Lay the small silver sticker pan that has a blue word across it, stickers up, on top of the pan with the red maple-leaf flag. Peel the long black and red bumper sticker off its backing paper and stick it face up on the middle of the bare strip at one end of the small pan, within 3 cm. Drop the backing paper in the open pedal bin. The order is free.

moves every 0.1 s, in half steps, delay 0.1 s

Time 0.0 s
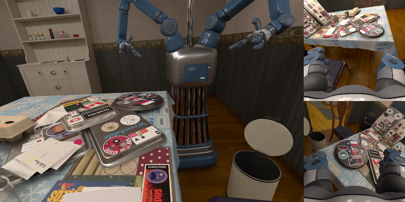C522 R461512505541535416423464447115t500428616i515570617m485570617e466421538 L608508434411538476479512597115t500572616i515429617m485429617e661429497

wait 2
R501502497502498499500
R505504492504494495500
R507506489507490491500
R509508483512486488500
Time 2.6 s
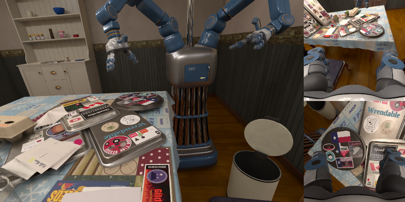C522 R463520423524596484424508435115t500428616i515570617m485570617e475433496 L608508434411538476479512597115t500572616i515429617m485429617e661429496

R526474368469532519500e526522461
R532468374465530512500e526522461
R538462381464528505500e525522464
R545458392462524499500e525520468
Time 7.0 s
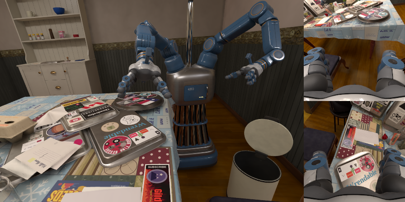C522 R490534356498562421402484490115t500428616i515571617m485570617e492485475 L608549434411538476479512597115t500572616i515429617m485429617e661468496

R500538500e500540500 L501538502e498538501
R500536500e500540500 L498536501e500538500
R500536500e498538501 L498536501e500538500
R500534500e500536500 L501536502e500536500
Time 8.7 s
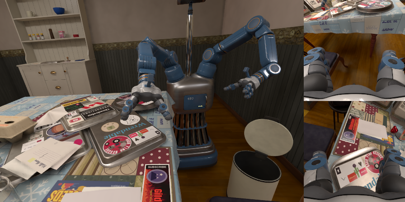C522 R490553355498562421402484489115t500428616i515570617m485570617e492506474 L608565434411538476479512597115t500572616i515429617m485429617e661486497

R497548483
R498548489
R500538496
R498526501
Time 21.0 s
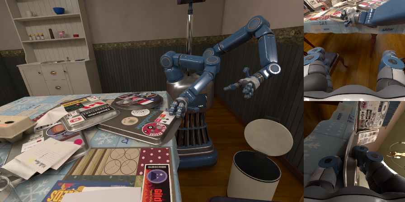C522 R520578396454506411498400494001t500485614i517504616m485513619e595540492 L608566434411538476479512597115t500572616i515429617m485429617e661486496

Ri496496497
Ri494497498
R503498498
R511488491i493498499e498460492
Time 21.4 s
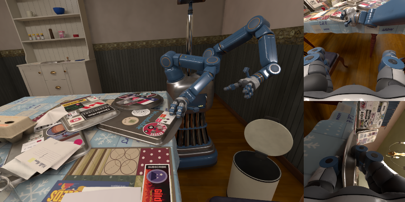C522 R520577396455505411499400495000t500487613i519502615m487511618e595540492 L608566434411538476479512597115t500572616i515429617m485429617e661486496

R521478480e498452492
R529474471i493501501e499462494
R537478464e501482502 Le501502502
R541488459e498488497 Le503498501
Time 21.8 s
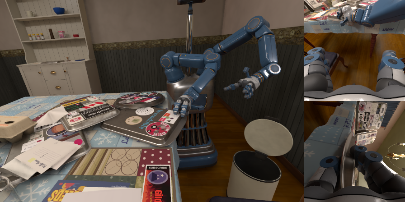C522 R525573391455506411498400495000t500488612i518501614m486508616e595535491 L608566434411538476479512597115t500572616i515429617m485429617e661486497

R543494455502500496500t501509493i492501500m499488492e492480486
R542500456t501509493i492500500m500488493e487482482
R542500456e487488482
R542500456e483488480
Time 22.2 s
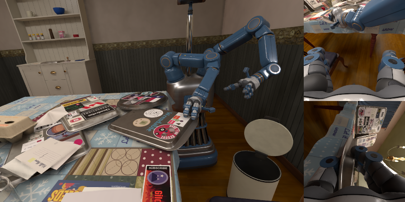C522 R534572381454506411498400494000t500489612i517502615m485508616e593533490 L608566434411538476479512597115t500572616i515429617m485429617e661486497

R541508459e484500481 Le500498500
R537518464e481510481
R529526471e481514481
R518524480501500495500e486516485
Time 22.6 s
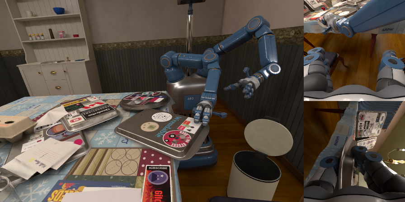C522 R542575373454506411498400494000t500488612i517502615m485508616e590534486 L608566434411538476479512597115t500572616i515429617m485429617e661486497

R512518488e491506493
R505514497502498496500t501510493i491500500m500485491e496500498
Re499500498
hold
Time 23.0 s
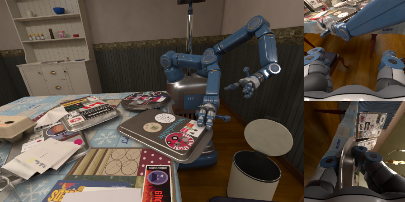C522 R544577370454506411498400494000t500489612i517502616m486509618e588536483 L608565434411538476479512597115t500572616i515429617m485429617e661486497

Rt501509494m500483490
R500500500501500497500
hold
R500504500
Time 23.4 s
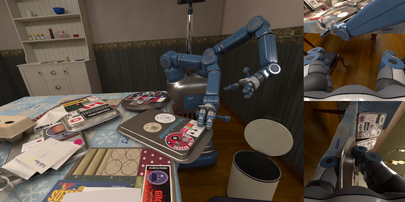C522 R544577370454505411499400495000t500489612i517503616m485509618e588536483 L608566434411538476479512597115t500572616i515429617m485429617e661486496

Rt501509493i490499499m500484488
R500506500502500499500t501508494i494499500m500485490
Rt500504498i498500500m500493496
Rt500499500i500500499m500500499
Ri500503497m500502498
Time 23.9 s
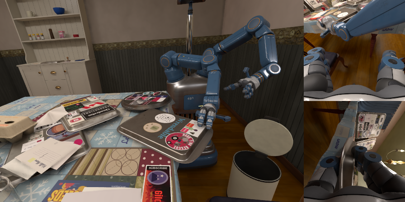C522 R544577370454505411500400495000t500489612i517503617m485509618e587536483 L608565434411538476479512597115t500572616i515429617m485429617e661486497

Rt500498500i499504499m500504500
Rt500498500i499505498m500503499
Rt500496500i499508501m500504499
Rt500487502i497517501m500512499
